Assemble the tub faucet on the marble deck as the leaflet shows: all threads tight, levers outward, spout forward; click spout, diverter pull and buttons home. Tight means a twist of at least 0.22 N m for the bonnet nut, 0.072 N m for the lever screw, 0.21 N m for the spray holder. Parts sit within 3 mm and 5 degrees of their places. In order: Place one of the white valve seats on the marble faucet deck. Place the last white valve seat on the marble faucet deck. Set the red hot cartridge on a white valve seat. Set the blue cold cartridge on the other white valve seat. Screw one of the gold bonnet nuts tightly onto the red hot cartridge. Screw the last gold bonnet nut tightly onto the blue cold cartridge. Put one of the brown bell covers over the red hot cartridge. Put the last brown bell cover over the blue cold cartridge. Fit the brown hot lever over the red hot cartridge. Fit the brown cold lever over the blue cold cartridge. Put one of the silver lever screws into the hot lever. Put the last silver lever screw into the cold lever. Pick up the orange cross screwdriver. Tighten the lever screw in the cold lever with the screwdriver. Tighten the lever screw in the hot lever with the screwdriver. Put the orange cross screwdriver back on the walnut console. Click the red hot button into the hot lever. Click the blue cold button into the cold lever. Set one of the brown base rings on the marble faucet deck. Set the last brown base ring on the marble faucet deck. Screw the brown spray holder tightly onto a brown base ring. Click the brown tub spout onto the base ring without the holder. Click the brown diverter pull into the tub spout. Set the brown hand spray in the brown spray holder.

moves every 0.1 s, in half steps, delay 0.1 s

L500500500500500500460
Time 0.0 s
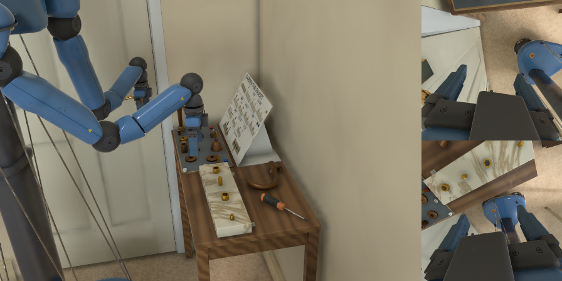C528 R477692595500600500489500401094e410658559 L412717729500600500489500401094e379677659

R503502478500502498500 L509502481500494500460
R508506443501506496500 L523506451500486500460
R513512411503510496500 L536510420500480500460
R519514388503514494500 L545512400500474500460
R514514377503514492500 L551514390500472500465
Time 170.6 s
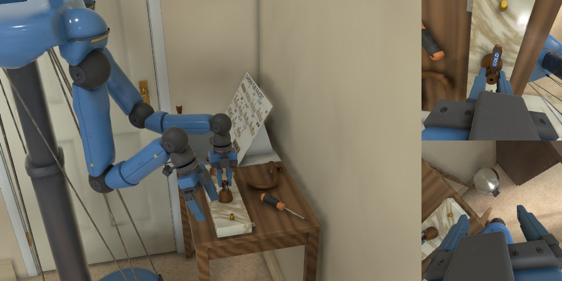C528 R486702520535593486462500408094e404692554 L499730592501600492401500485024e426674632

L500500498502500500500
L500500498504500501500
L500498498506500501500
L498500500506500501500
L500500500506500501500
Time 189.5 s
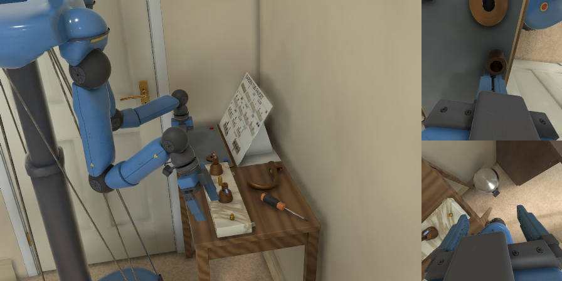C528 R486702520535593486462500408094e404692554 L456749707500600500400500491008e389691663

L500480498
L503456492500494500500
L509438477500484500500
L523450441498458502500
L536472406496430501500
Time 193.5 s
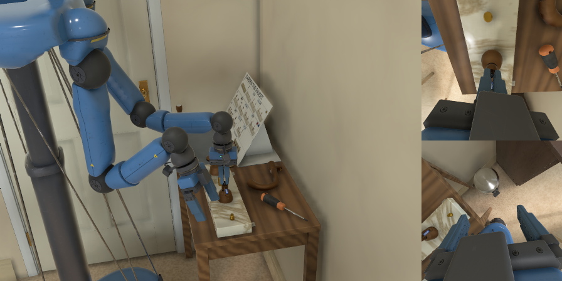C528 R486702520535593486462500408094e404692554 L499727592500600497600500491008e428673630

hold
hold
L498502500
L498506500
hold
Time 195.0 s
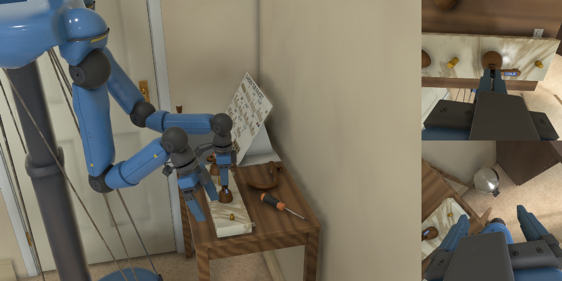C528 R486702520535593486462500408094e404692554 L499727592500600500490500401008e428672629

L500502498500616500500
L500502498500618500500
L500502498500618500500
L500502498500616500500
L500502498500616500500
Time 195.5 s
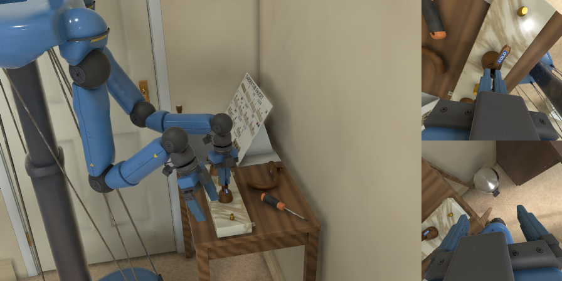C528 R486702520535593486462500408094e404692554 L499727592500600500407500464008e428672629

L500502498500618500500
L500502498500618500500
L500504498500616500500
L500504498500616500500
L500504498500618500500
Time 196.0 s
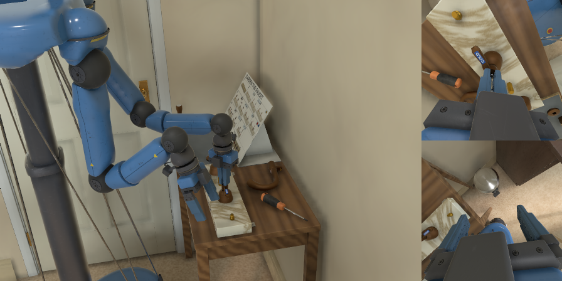C528 R486702520535593486462500408094e404692554 L499727592500600500426500567008e428672629

L500504498500618500500
L500504498500616500500
L500504498500608500500
L500504498500568500500
hold
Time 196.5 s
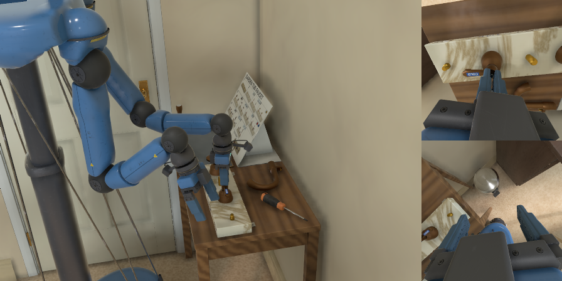C528 R486702520535593486462500408094e404692554 L499727592500600500520499598008e428672629

L500504498498504500500
hold
hold
L500504498500500500510
hold
hold
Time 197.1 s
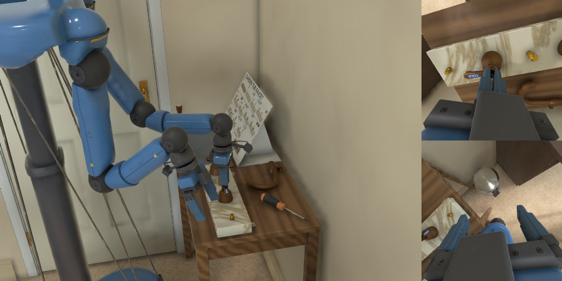C528 R486702520535593486462500408094e404692554 L499727592500600500525500597008e428672629

L500500500
hold
hold
hold
L500500500
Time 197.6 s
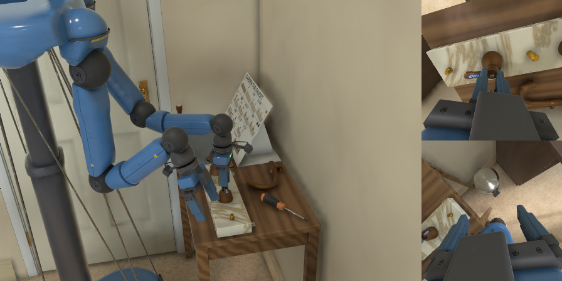C528 R486702520535593486462500408094e404692554 L499728592500600500525500597018e428672629

R503502505498496502460 L500498500500498500530
R527510524493472509460 L502484502498480502500
R552518546485444516460 L503470507496458501500
R570524563479424519500 L504470511492432503500
R578528572477412521460 L506480515489410504500
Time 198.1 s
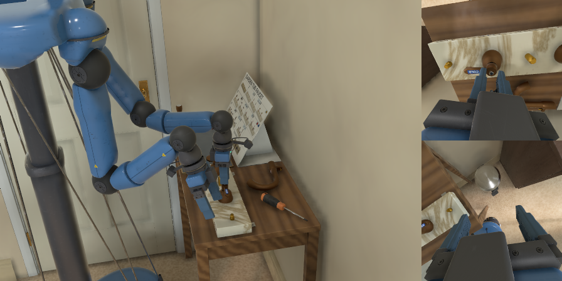C528 R492704525532594487483492402083e409692552 L499724592500600498509502600029e428672629

R582528577478408523460 L506486517489402506500
R584528577483406522470 L506484515489402508500
R584528575485406520500 L506484515490402511500
R582528575487406520500 L506484515490402515500
R582528575489404519500 L506484515489400517500
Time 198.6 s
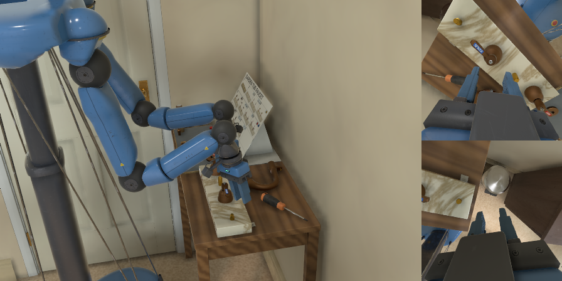C528 R515713545520598492566480428024e431690552 L501719596500599488427508568048e428674634

R584528577491402517500 L506484515489402517500
R584528577494402515500 L506484515489402519500
R582526575496404514500 L506484515489404523500
R578526572498408514500 L506484515491408523500
R575526568500412512500 L504484513491410523500
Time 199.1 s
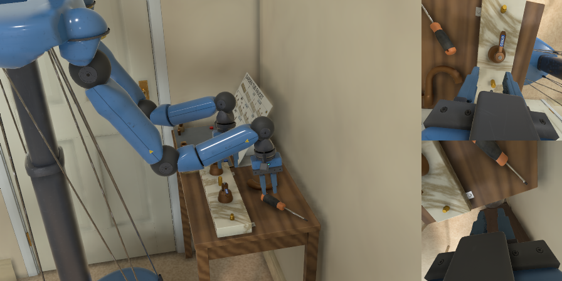C528 R538721566508600496599493512025e456679558 L503715601499597477402494481048e429674638

R566522558503424508500 L504484513490410527500
R552516546503440507500 L506484515490408529500
R531508525501464504500 L506484515489406531500
R511502508502488500500 L504484515489406535500
L504482515490408537500
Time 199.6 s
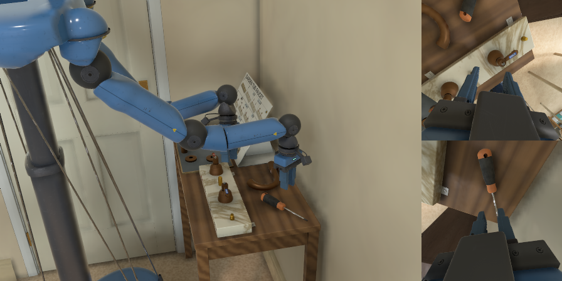C528 R554726581499600499573501569025e476663565 L505711605499594467457470415048e430675642

L504482513490410537500
R500498498 L506482515490408539500
L506482515490408541500
L506482515490410543500
L506484515489412545500
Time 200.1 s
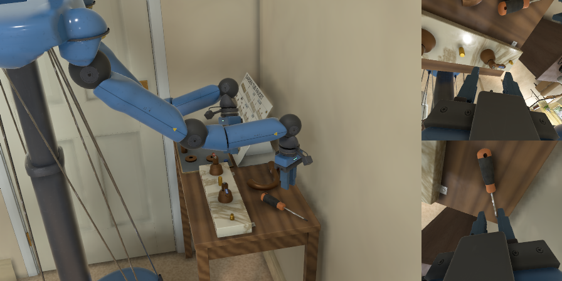C528 R554726581500600500572500569025e476663565 L506706609499590457548463421048e431674646

L506484515491414549500
L504484515490414551500
L506482515490414551500
L506482515490416551500
L504484515491428547500
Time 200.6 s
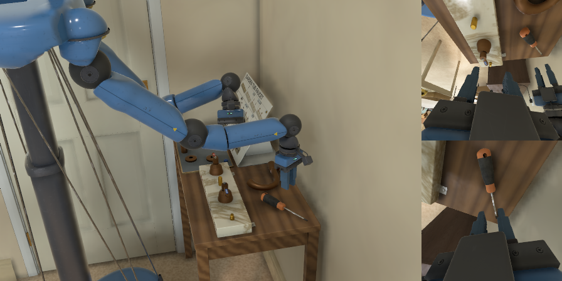C528 R554726581500600500573500569025e476663565 L508701613498585447599496490048e433673650

L502488510492442539500
L503492507496464524500
hold
hold
L498500498500500500500
